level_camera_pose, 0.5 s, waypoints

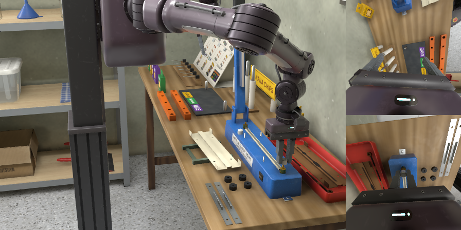R 311 620 1161, 0 100 -1, -98 0 -19, 17. L 174 446 1744, 21 98 -7, -97 22 7, 110. Base. Camera 726, 0 38 92, 100 1 0
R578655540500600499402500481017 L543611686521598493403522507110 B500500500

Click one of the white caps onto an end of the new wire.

R578657540500600500402500481000
